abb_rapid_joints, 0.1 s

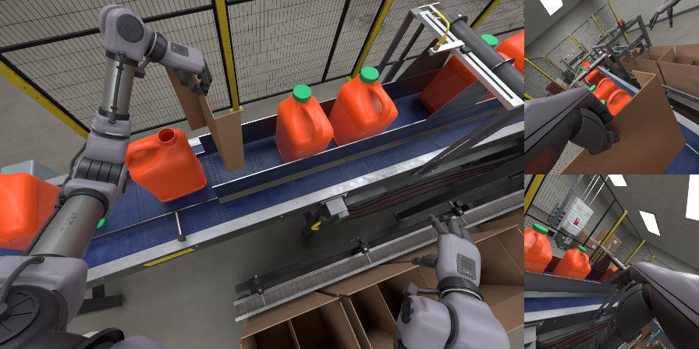R joints -10 13 136 4 -63 10, 460 -302 922, 43 0 -90, 90 0 43, 96, tips 15 -12 123, 26 105 124, 5 106 125, -16 106 122, -40 102 103. L joints 39 37 91 70 -100 -38, 571 391 1004, 5 -7 -100, -59 81 -8, 0, tips 15 -41 123, 21 -54 125, 5 -50 125, -11 -47 122, -28 -49 109. Torso joints 798. Base. Head 26 66. Camera 214 26 1498, 37 18 -91, 43 -90 0
T_ROB_R: MoveAbsJ [-10.5,13.0,135.8,4.3,-62.6,10.5], vmax, fine, tool0;
T_ROB_R: g_MoveTo 96.0;
T_ROB_R: Set_thumb [15.1,-12.1,123.0];
T_ROB_R: Set_index [25.9,105.5,124.4];
T_ROB_R: Set_middle [5.0,106.4,125.3];
T_ROB_R: Set_ring [-16.1,106.2,121.7];
T_ROB_R: Set_little [-39.7,102.1,103.2];
T_ROB_L: MoveAbsJ [39.2,36.9,91.0,70.0,-100.1,-38.4], vmax, fine, tool0;
T_ROB_L: g_MoveTo 0.0;
T_ROB_L: Set_thumb [15.5,-40.9,123.2];
T_ROB_L: Set_index [21.0,-53.9,124.9];
T_ROB_L: Set_middle [5.0,-50.5,125.0];
T_ROB_L: Set_ring [-10.8,-47.3,121.6];
T_ROB_L: Set_little [-28.4,-48.7,109.3];
Set_torso [797.6];
Set_base [0.0,0.0,0.0];
Set_head [25.8,66.0];

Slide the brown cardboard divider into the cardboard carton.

T_ROB_R: MoveAbsJ [-10.5,13.3,135.8,4.4,-62.6,10.7], vmax, fine, tool0;
T_ROB_R: Set_thumb [15.0,-12.0,123.1];
T_ROB_R: Set_index [25.9,105.4,124.4];
T_ROB_R: Set_middle [5.0,106.3,125.3];
T_ROB_R: Set_ring [-16.1,106.2,121.8];
T_ROB_R: Set_little [-39.7,102.0,103.2];
T_ROB_L: MoveAbsJ [39.2,36.8,91.1,70.0,-100.1,-38.4], vmax, fine, tool0;
T_ROB_L: Set_thumb [20.8,-76.4,102.2];
T_ROB_L: Set_index [19.0,-33.1,114.0];
T_ROB_L: Set_middle [5.0,-38.8,118.3];
T_ROB_L: Set_ring [-9.9,-41.9,118.9];
T_ROB_L: Set_little [-28.5,-49.4,109.3];
Set_base [-0.1,-0.8,0.0];
